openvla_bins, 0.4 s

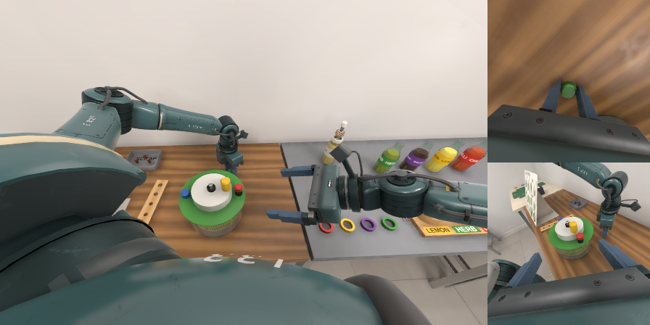R 83 65 414, -83 8 56, 37 -67 64, 110. L -51 36 729, 1 70 72, 60 57 -56, 31. Base. Head 34 46. Camera 1412, 0 -70 -72

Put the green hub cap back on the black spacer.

128 128 128 128 128 128 255 128 127 126 128 128 128 0 128 128 128 128 128
